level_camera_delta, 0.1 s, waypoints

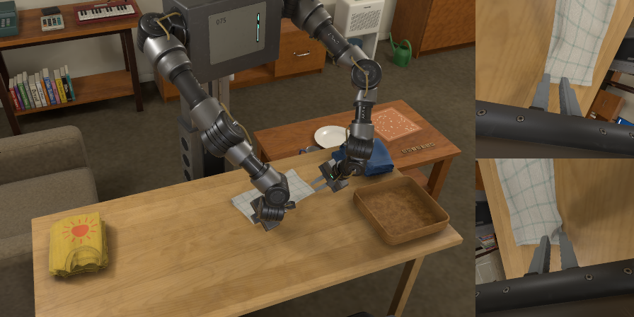R 79 1216 1141, -12 79 60, 49 57 -66, 16. L 295 1216 1298, -54 79 29, -49 -57 66, 16. Base. Camera 2037, 0 64 77, 100 0 0

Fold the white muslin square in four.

R508474490500500500500 L508476488500500499500 B500500500
